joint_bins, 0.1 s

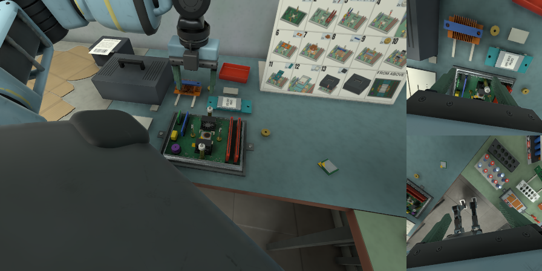R joints 152 42 -72 109 -55 115 -101, 387 -192 316, 0 0 -100, 0 -100 0, 110. L joints 138 65 -96 114 98 -94 82, 466 332 99, 0 1 -100, 55 -83 -1, 82. Torso joints 308. Base. Head 43 54. Camera 198 50 399, 43 40 -81, 69 -73 0

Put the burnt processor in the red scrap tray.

128 127 130 127 128 130 129 255 133 123 125 137 132 130 142 176 126 128 128 128 128 128
